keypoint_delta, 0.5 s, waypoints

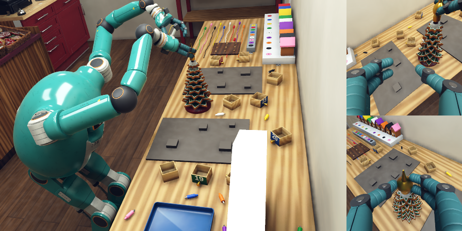R -9 581 1333, 70 59 40, 48 2 -88, 21, tips 0 -20 145, 12 17 147, -12 19 147. L -49 584 1529, 61 63 -48, -74 23 -64, 39, tips 0 29 146, 12 -27 146, -12 -28 147. Base. Camera 866, -8 56 83, 99 14 0

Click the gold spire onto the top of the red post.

R500505500507501487493500513t500518493i500486494m500485495 L500500500497501497503499503t500500500i500500500m500499500 B500500500
